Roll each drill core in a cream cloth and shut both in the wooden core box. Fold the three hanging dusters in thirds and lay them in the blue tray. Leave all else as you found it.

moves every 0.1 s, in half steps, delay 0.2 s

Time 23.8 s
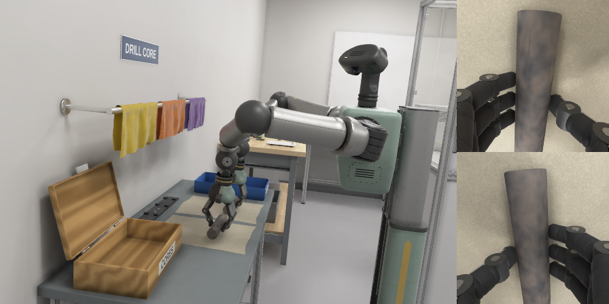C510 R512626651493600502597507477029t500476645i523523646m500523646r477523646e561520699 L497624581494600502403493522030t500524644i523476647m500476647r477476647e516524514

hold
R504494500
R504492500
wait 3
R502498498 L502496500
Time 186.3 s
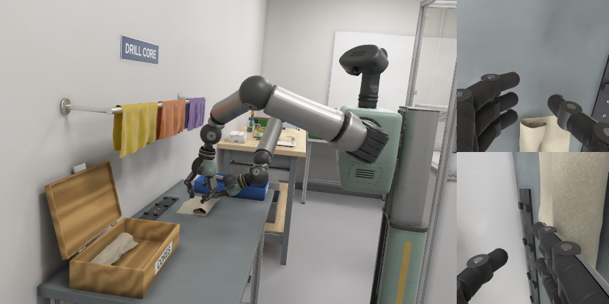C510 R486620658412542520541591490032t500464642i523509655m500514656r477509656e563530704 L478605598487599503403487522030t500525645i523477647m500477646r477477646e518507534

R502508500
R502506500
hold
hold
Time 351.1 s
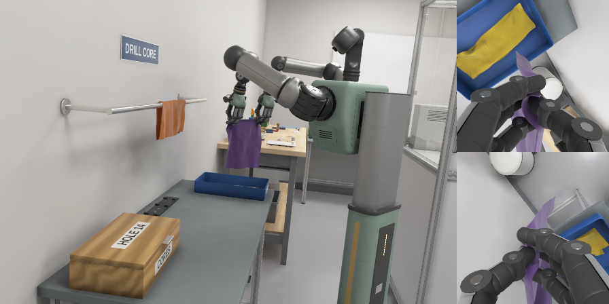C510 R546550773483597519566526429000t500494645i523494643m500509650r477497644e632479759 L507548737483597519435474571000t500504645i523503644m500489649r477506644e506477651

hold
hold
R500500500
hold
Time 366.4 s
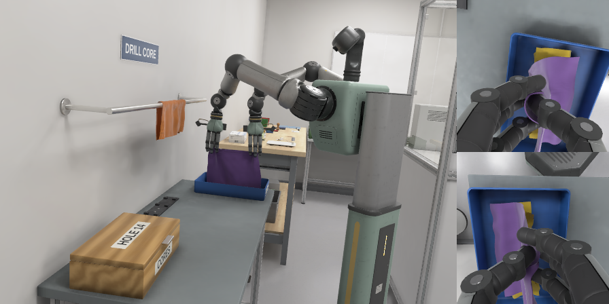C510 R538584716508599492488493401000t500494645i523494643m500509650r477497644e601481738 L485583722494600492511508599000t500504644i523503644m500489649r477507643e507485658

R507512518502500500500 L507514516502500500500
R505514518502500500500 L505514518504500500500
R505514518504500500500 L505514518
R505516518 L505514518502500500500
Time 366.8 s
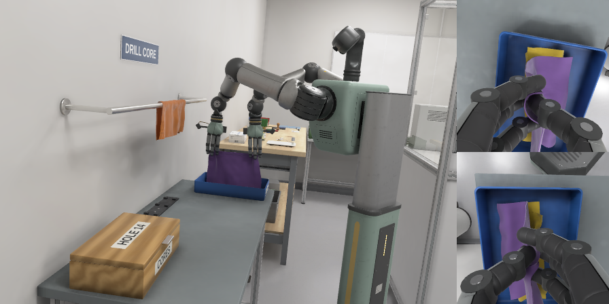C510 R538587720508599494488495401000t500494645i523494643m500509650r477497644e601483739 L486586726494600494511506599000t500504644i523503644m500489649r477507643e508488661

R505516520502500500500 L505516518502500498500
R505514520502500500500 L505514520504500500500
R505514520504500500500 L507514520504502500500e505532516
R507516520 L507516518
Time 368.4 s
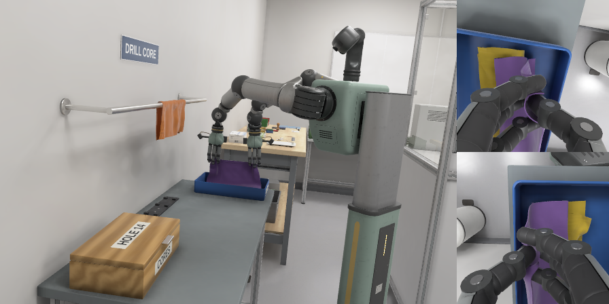C510 R540602738509600501489502401000t500494645i523494643m500509650r477497644e600491742 L488600744495600502512498599000t500504644i523503644m500489649r477507643e516505674

R503506508 L504506506e517516517
L504500500
hold
hold
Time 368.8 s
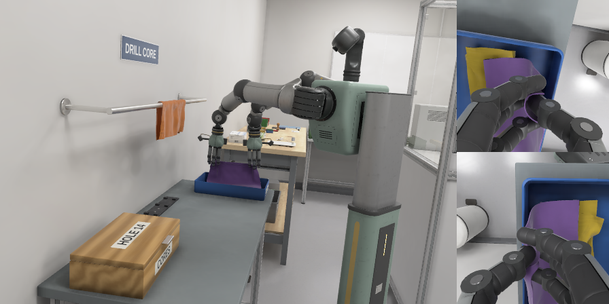C510 R541604741509600503489504401000t500494645i523494643m500509650r477497644e600492742 L488603747495600503512497599000t500504644i523503644m500489649r477507643e518509677

hold
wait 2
L502500494
hold
L502498494
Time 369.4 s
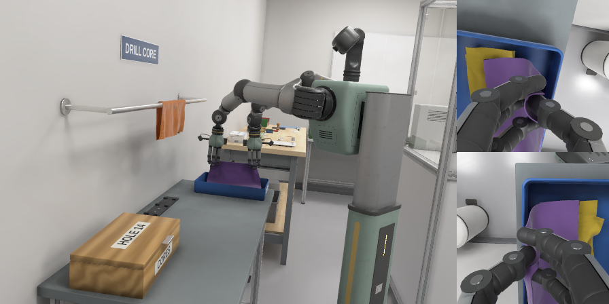C510 R541604741509600503489504401000t500494645i523494643m500509650r477497644e600492743 L488603747495600504512497599000t500504644i523503644m500489649r477507643e518509677

hold
hold
hold
R501490490 L503488488
R501480480498500498500 L501478480498500498500
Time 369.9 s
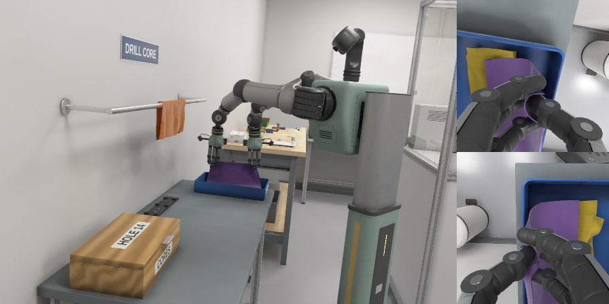C510 R541604741509600503489504401000t500494645i523494643m500509650r477497644e600492743 L488603747495600504512497599000t500504644i523503644m500489649r477507643e518509676

R499476476496500500500 L499474476
R499476478496500500500 L501476476496500500500
R499478480496500500500 L501478476496500502500
R501478480 L501478478496500502500
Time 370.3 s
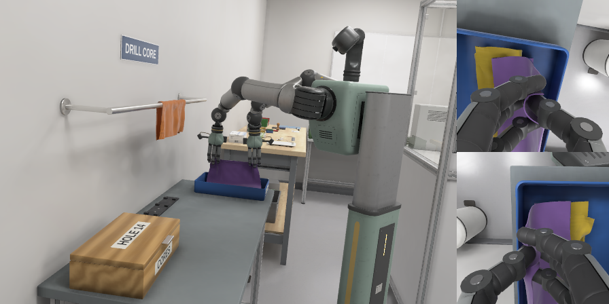C510 R540601738509600501489502401000t500494645i523494643m500509650r477497644e600491742 L488600744496600503512498599000t500504644i523503644m500489649r477507643e515506673

R501478478498500502500 L499476478
R499476478498500502500 L499476476498498500500
R499476478498500500500 L500476474496498500500
R499476476496500500500 L499476476
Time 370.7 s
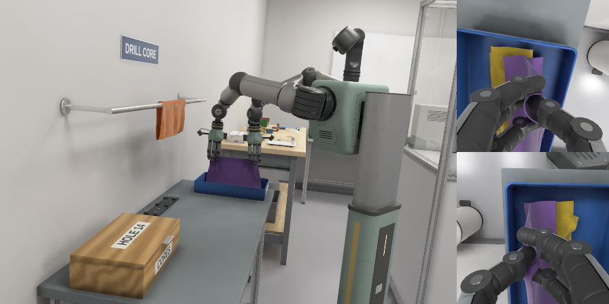C510 R540596733509600499489500401000t500494645i523494643m500509650r477497644e601488741 L487595740495600500512500599000t500504644i523503644m500489649r477507643e512501670

R501478476 L499478476
R501476478 L501476476498500500500
R499474476498500500500 L500474474496500500500
R499474476496500500500 L500474474
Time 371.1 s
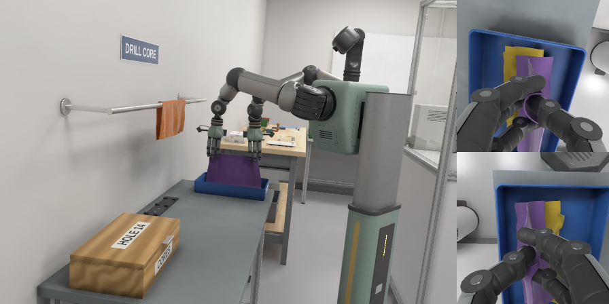C510 R539591729509600497489498401000t500494645i523494643m500509650r477497644e601486741 L487590735495600499511502599000t500504644i523503644m500489649r477507643e509497666

R502476474e499486490 L500474474498500502500
R502478474498500500500 L502476474496500502500
R500482472 L500482472
R500490470 L500492468
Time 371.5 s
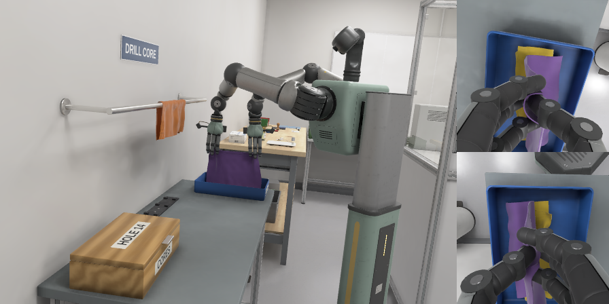C510 R539586723509600495489496401000t500494645i523494643m500509650r477497644e601482739 L486585729494600497511504599000t500504644i523503644m500489649r477507643e507493662

R498502470 L500500468
R500510472 L500508472
R501518488 L501518488
R504524506 L504524504
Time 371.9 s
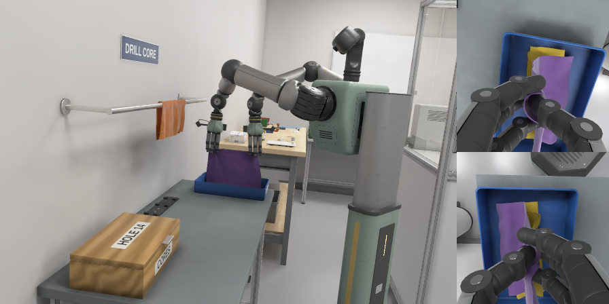C510 R538584717509599495489496401000t500494645i523494643m500509650r477497644e600481737 L486583723494600496511505599000t500504644i523503644m500489649r477507643e503490656

R507526520 L505524518502500500500
R507524524502500500500 L507522524
R507520524504500500500 L507522524504500500500
R507520522 L507522522
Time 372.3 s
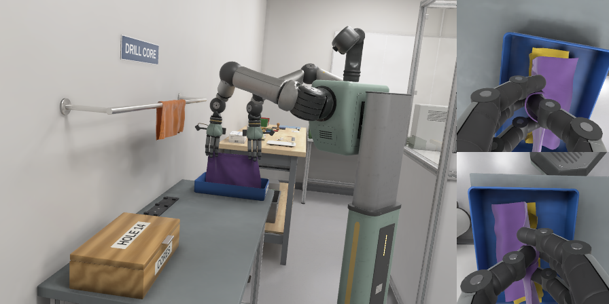C510 R538589717509599495489496401000t500494645i523494643m500509650r477497644e599485738 L485588723494600496511504599000t500504644i523503644m500489649r477507643e503493657

R505522522504500500500 L507522520504500498500
R505522522 L507520522
R505520522504500500500 L505520522504500500500
R507520524 L507520522
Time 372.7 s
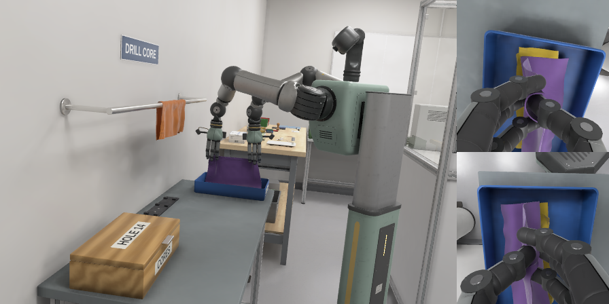C510 R538594723509600497489498401000t500494645i523494643m500509650r477497644e599487739 L486593729495600498511502599000t500504644i523503644m500489649r477507643e505497661

R507520522504500500500 L507520520504500500500
R507520522 L507520520504500500500
R505520520 L505518520504500500500
R505518520504500500500 L505518520
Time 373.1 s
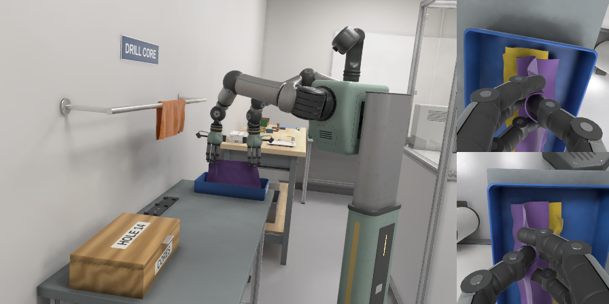C510 R539599728509600499489501401000t500494645i523494643m500509650r477497644e598490740 L487598734495600500511500599000t500504644i523503644m500489649r477507643e507501664

R505518522 L505518520504500500500
R505518520 L507518520
R505518518502500500500 L505518518504500500500
R505518520504498500500e492510496 L507518518
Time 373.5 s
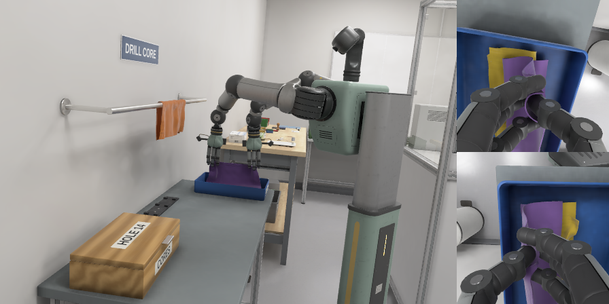C510 R540604733510600502489503401000t500494645i523494643m500509650r477497644e598493740 L487603739496600503511498599000t500504644i523503644m500489649r477507643e510505668

R505518520504498500500 L505518516504500500500
R505516516504500500500 L505516516
R503510510e500520506 L503510508
Re500514504 L506502502
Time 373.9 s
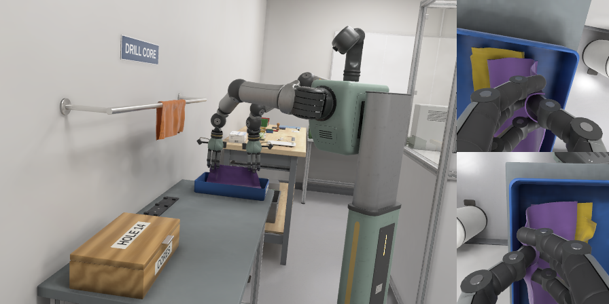C510 R540608738510599504490505401000t500494645i523494643m500509650r477497644e597495741 L488607743496600505512495599000t500504644i523503644m500489649r477507643e513510672

hold
hold
hold
hold
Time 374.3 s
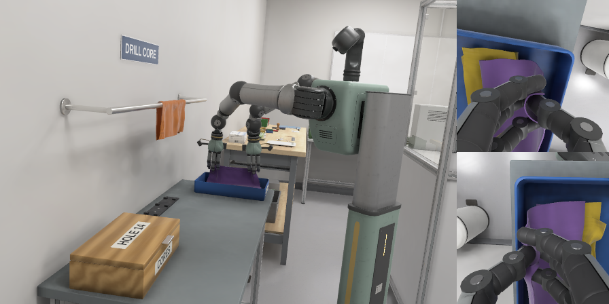C510 R540610739510599504489505401000t500494645i523494643m500509650r477497644e598497741 L488609745496600506511495599000t500504644i523503644m500489649r477507643e514511673

hold
R504506494504500500500 L500508492506502500500
R503514490510500501500 L499514488512502499500
R501516484512500499500 L497514484512500499500
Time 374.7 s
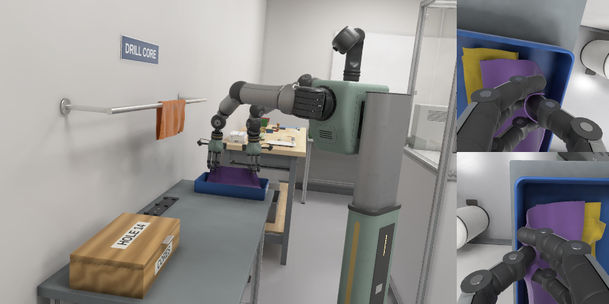C510 R540610739510599505489506401000t500494645i523494643m500509650r477497644e598497741 L488609745496600506512494599000t500504644i523503644m500489649r477507643e514511673

R499512482512498499500e481520483 L499512482512500499500
R501514482514498499500e481524483 L501514482514502499500
R501514484514500499500e479522479 L501514482514500499500
R501514482514500499500e478520475 L501512482514500497500
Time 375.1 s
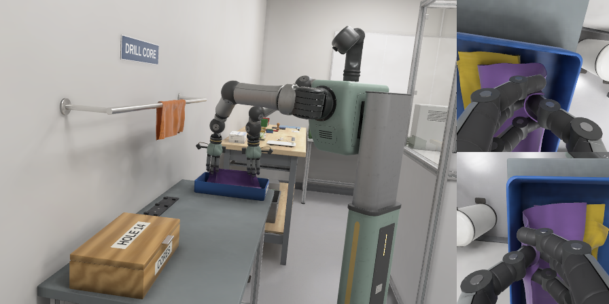C510 R540613736510599514490515402000t500494645i523494643m500509650r477497644e595499739 L487612742496599516513485598000t500504644i523503644m500489649r477507643e505511664

R501514482514498499500 L501514480514502497500
R501514482514498499500 L501514480514502499500
R501514482514500499500 L501512480514500499500t500489494
R501512482516500497500 L501510482516500497500
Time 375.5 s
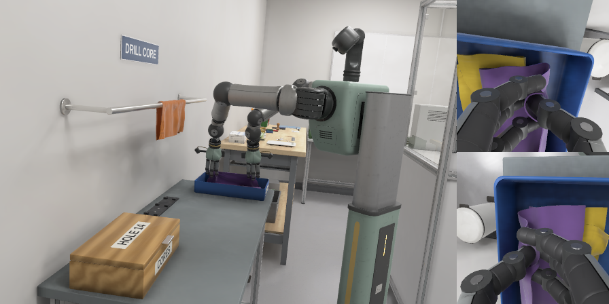C510 R540617733511596524491525404000t500494645i523494643m500509650r477497644e590503734 L487616739498597526513475596000t500503644i523503644m500489649r477507643e498513654

R501510482516498499500 L501510482516500497500
R501510482514498499500 L501510482514500499500
R501510484512500499500 L501508484512502499500
R502506492508500500500r500499500 L503504490508502498500
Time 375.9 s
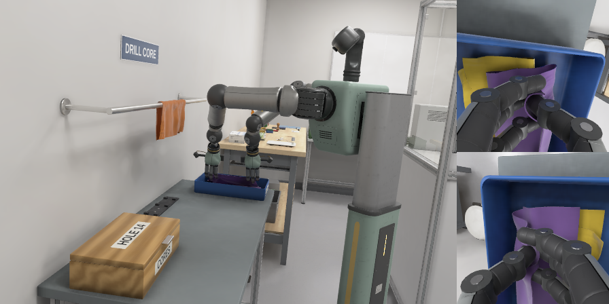C510 R539619729512593535492536407000t500494645i523494643m500509650r477497644e585506726 L487619735500593537513464592000t500503644i523503644m500489649r477507643e492516643

R504500498 L502500496
R504498500
hold
hold
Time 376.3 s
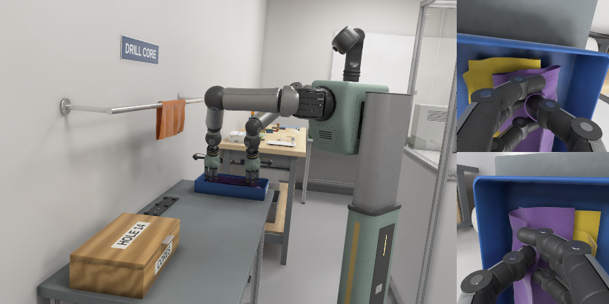C510 R539621727512591539492540409000t500494645i523494643m500509650r477496644e583508722 L486620733500591541513459590000t500503644i523503644m500489649r477507643e490517638

hold
hold
L504496502
L504496502
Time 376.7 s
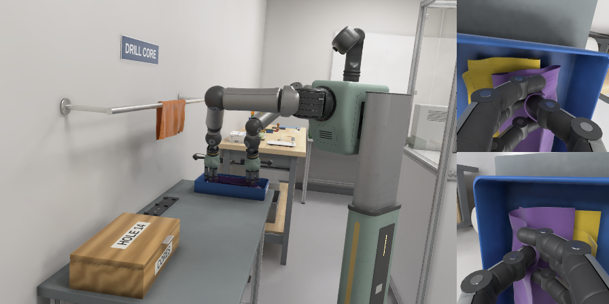C510 R539621727512591539493540409000t500494645i523494643m500509650r477496644e583508722 L486620733501591541513459590000t500503644i523503644m500489649r477507643e490517637

hold
hold
hold
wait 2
R502500494504498498500 L502500494504498500500
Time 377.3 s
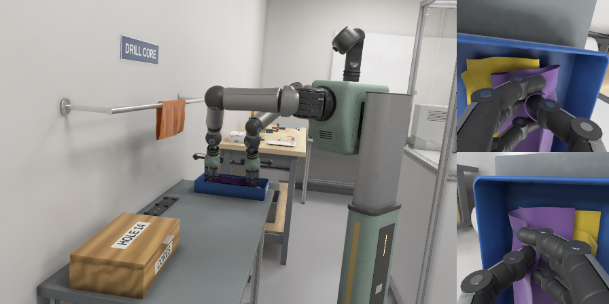C510 R539621727512591539493540409000t500494645i523494643m500509650r477496644e583508722 L487620734501591541513459590000t500503644i523503644m500489649r477507643e490517638

R503500490508498498500 L501500490508498500500
R501500486508500498500 L501500486508500500500
R501498490506500498500 L501500488
L502500494502500500500
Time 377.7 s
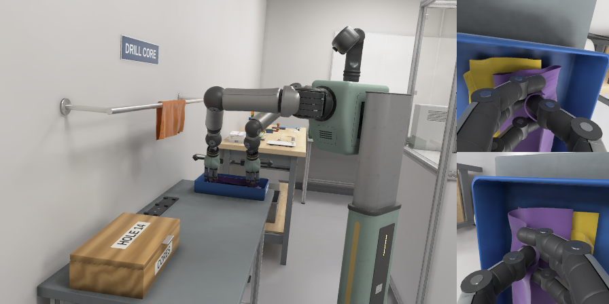C510 R539621726513590543494544410000t500494645i523494643m500509650r477496644e582508719 L486620732500590544512456589000t500503644i523503644m500489649r477507643e489518635

R504500500
hold
hold
hold
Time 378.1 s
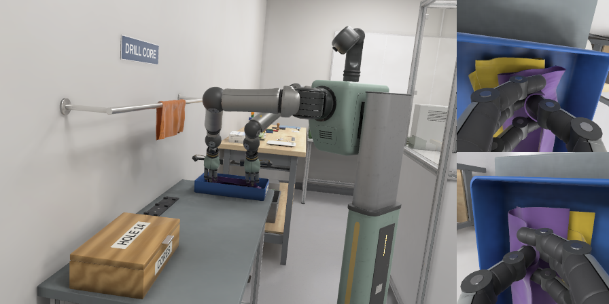C510 R539621725514589544494545411000t500494645i523494643m500509650r477496644e580509717 L486620731500589546512455588000t500503644i523503644m500489649r477507643e488519633

R502498496502500502500t500511494m500484493e502510506 L502498496r500499500
R502498494t500504497i500507502m500491495r500507501e500512502 L502498496t500497497i500493501m500508496r500492502
R504498494t500490500i500519503m500505497r500519503 L502498496t500512500i500481503m500496497r500482503
R502498494t500480501i500523503m500515498r500520502 L502498494t500522501i500476502m500488497r500477502
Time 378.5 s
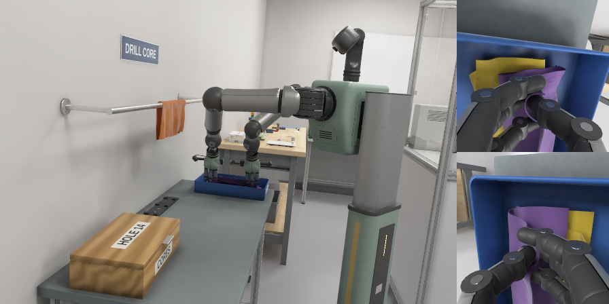C510 R539621725513589545494546411000t500494644i523494643m500510650r477496644e581510717 L486620731500589546512455588000t500503644i523503644m500489649r477506643e488519632

R502498492t500478501i500525502m500516497r500522502 L503498490t500524502i500480502m500486498r500476502
R503496490t500484501m500512499r500515501e500510502 L503496490t500517501i500486501r500482501
R501494490498500502500t500493500i500510500e502510504 L501494490498500500500t500508500
R501494490496502502500r500504500e502504504 L501492488496500500500i500496500m500498500
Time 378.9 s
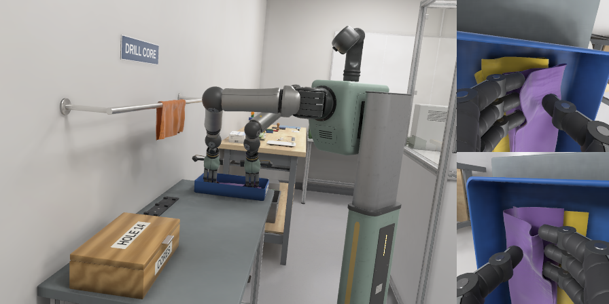C510 R539621723513588545494546411027t500477645i523518647m500522647r477518647e580511717 L486620730500589546513455588026t500522645i523480647m500478646r477482646e488518631

R503492488494502500500e500494500 L501490488496500502500
R503490486494500500500e500494500 L501488488496500502500
R501484486494500502500 L501484486494500502500
R501480486492500502500 L501480484492500502500
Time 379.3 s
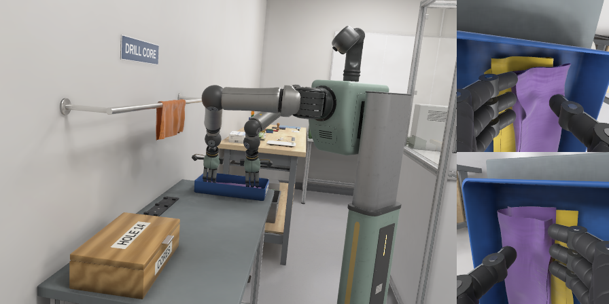C510 R538620721513590542493543410034t500473645i523525647m500525647r477524647e581511718 L486619727500590543513457589034t500527645i523475647m500475646r477475647e487517630

R503474486492500502500 L501474486490500501500
R503468486492502502500 L503468488490500501500
R503462490490502501500 L503460490490500501500
R502456494490500501500e511460511 L502454492490500501500
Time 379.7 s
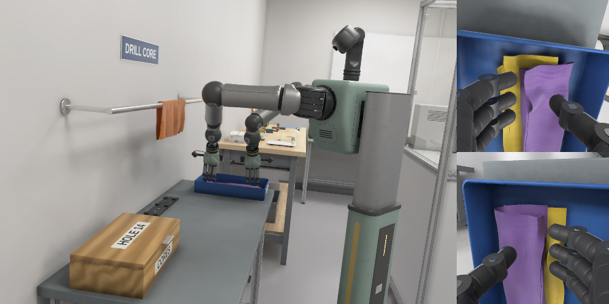C510 R538615717512592537493538408034t500473645i523525647m500525647r477525647e582507720 L485614724499592538513462592034t500527645i523475647m500475646r477475647e487513630

R504450496490500501500e512450507 L502448498490498501500
R504448500492502502500e515456511 L504448502490498501500
R504452502490502501500 L504452504490500501500
R504462506490500499500 L504462504490500501500
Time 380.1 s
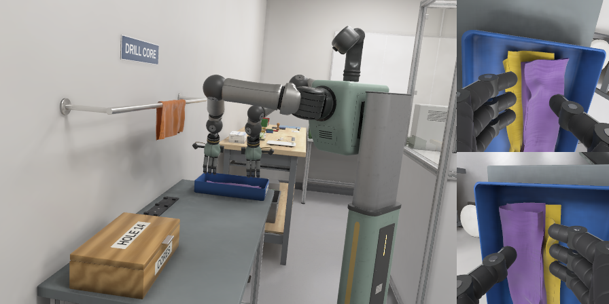C510 R538606716511595530491531405034t500473645i523525647m500525647r477525647e585499723 L485605722498595531513469594034t500527645i523475647m500475646r477475647e488507631

R504472506492500500500 L502470506492500500500
R504480504 L504480504494500500500
R504488502
L504496500
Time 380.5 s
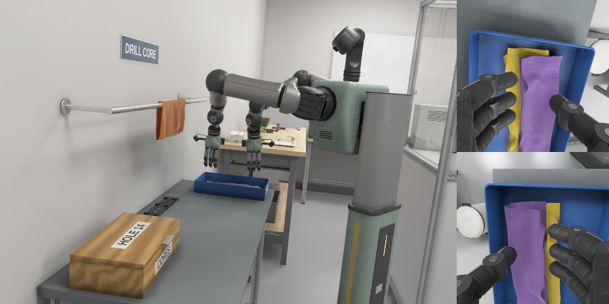C510 R538598717511596524491525404034t500473645i523525647m500525647r477525647e588493727 L485597724498597525513475596034t500527645i523475647m500475646r477475647e490502635

hold
hold
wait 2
L504498500
hold
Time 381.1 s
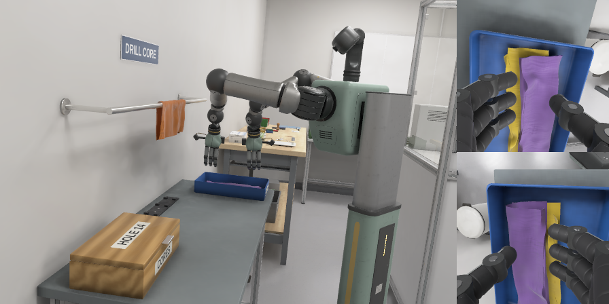C510 R538598718511596524491525404034t500473645i523525647m500525647r477525647e589492728 L486597724498597525512476596034t500527645i523475647m500475646r477475647e490501636

L504498500
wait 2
B498501503
B491505510
B482511521
R503496490500500502500 B472517533
B464521544
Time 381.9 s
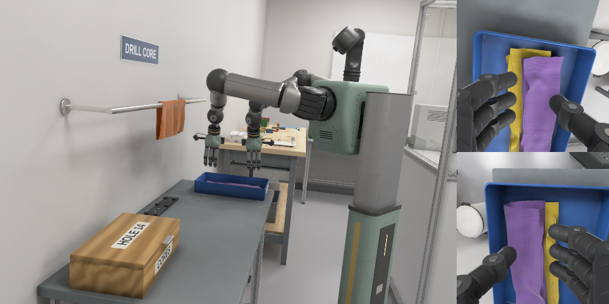C510 R537598716511597524492525403034t500473645i523525647m500525647r477525647e588492726 L485597722497597524511476597034t500527645i523475647m500475646r477475647e491501633

B457525553
B450528560
B446530564
B444531567
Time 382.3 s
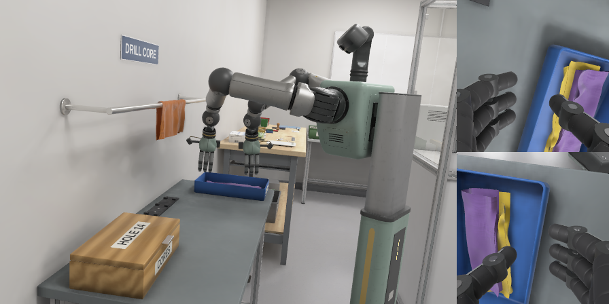C510 R531598685507597524504524403034t500473645i523525647m500525647r477525647e580492703 L478597685494597524499476597034t500527645i523475647m500475646r477475647e495501598

R506498504500500500500 B442531570
B442531570
B445530567
B449528561
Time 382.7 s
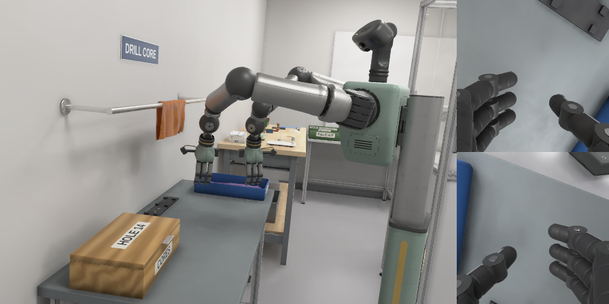C510 R529598638502597526524524406034t500473645i523525647m500525647r477525647e574492665 L477597627490597522479476595034t500527645i523475647m500475646r477475647e512501546

L502500506 B454526554
B461522547
B471517536
B480512526
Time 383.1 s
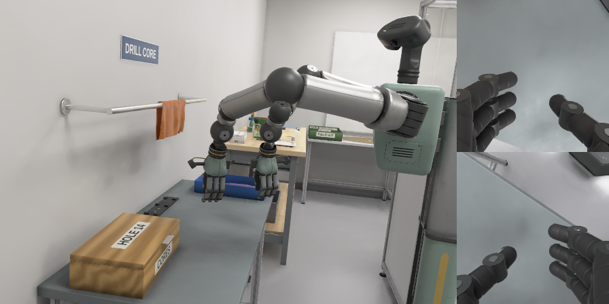C510 R536598594497597526541525412034t500473645i523525647m500525647r477525647e575492630 L488597573486597520462476589034t500527645i523475647m500475646r477475647e536501501

R500500506 B489507514
hold
hold
hold
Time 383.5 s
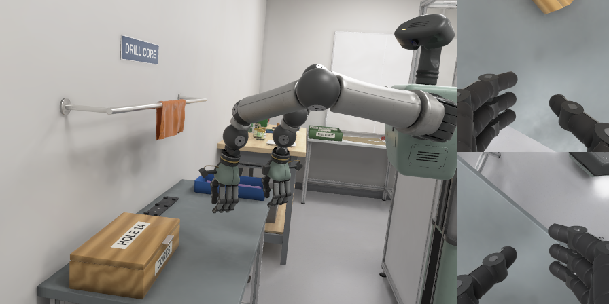C510 R542597575495597526548525416034t500473645i523525647m500525647r477525647e577492614 L496597551484597519455476586034t500527645i523475647m500475646r477475647e549501483

hold
hold
hold
hold
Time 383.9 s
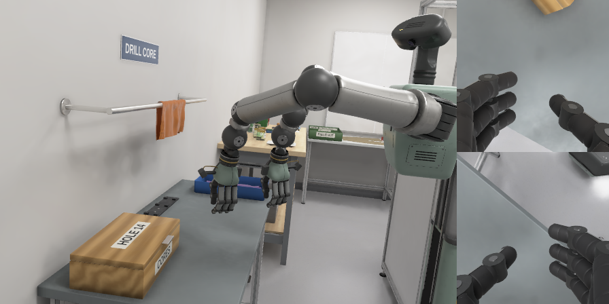C510 R541598576495597525548524416034t500473645i523525647m500525647r477525647e577492614 L495597552484597519455476586034t500527645i523475647m500475646r477475647e550501482

hold
R486488525500488502500t500502500i500499500m500498500r500498500 L499488512502490502500t500499500i500502500m500501500r500502500
R471478548502478506500t500503499r500498499 L499478518504478502500t500498500i500501500r500501500
R464474558502474508500t500507498i500496499m500496499r500496499 L501474524506474502500t500494498i500503499m500503499r500503499
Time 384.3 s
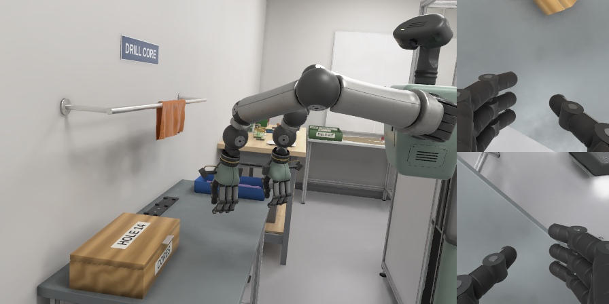C510 R542598576495597525548524416034t500473645i523525647m500525647r477525647e577492614 L495597551484597519455476586034t500527645i523475647m500475646r477475647e550501482

R464474558502474508500t500502500i500499500m500499500r500499500 L501476524506474502500t500499500i500501500m500499500r500501500
R464472558502474506500t500499500 L499476524506474504500t500495499i500503500m500502500r500503500
R464474556502472506500t500498501 L497476522506474504500t500501501i500500501m500500501r500500501
R462474558502472508500 L499474522506472502500m500501500
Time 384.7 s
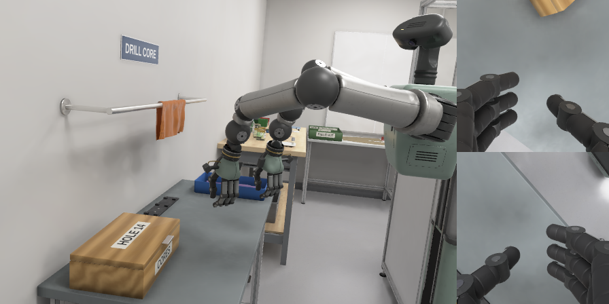C510 R534593587486596525561528426027t500478644i523523646m500522646r477522646e579486623 L494592555479596519441472575030t500524644i523477646m500476646r477477646e550501483

R462474562502472508500 L499474524506472502500i500499500
R462472564502472508500e519476547 L498474526506472504500
R462472562502472508500 L498474526506472504500r500500499
R460472558501472510500 L496474526506472504500
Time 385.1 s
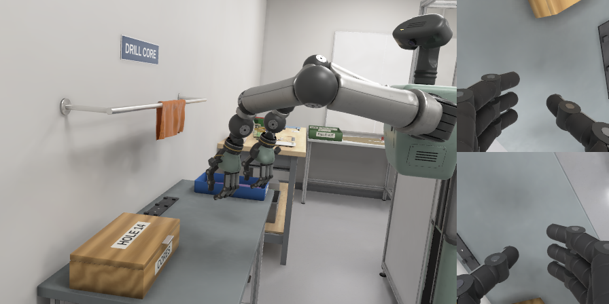C510 R525587599476595522574532441029t500476645i523523646m500523647r477523647e582481634 L493587560473594519427467560029t500524645i523477647m500477646r477477647e549500485

R459474554503472512500 L490474525508474506500
R457478547507478518500 L484478525509482517500
R458482537508484525500e506516538 L479482523510490525500
R456482531508486529500e503534550 L475484520510492529500
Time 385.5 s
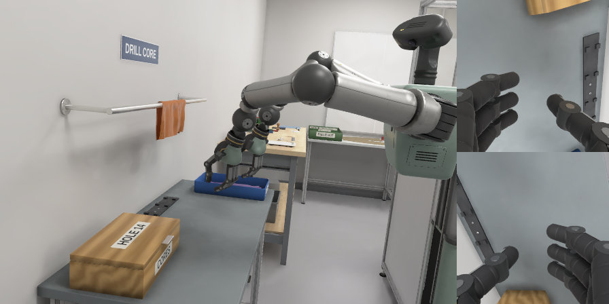C510 R515582612465592517582539458030t500476645i523523646m500523647r477523647e587477645 L491582566465592517418461542029t500524645i523477647m500477646r477477646e548499489

R456484531508488531500e503532544 L473484522512492531500
R454484533510488531500 L472484524512492531500
R454484533510486531500e508524537 L472484524512492531500
R454484531508484531500e509534547 L472484524512492531500
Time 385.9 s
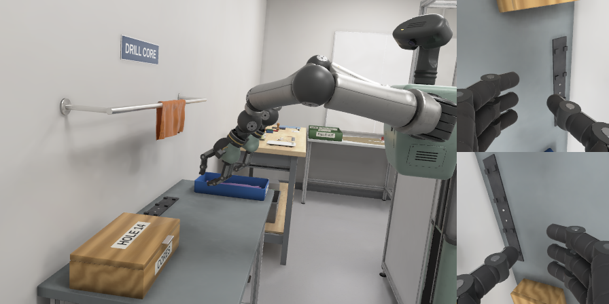C510 R504578620446582518577557470030t500476645i523523647m500523647r477523647e589481654 L485578571446582521425442532030t500524645i523477647m500477646r477477646e548500488

R454486531508484531500e511540549 L472484524512492533500
R454484533508486533500e511544547 L472484524512492533500
R456484531508486533500e513548547 L473486522512492531500
R462486524508488533500e513548541 L477488517512494531500e495510514
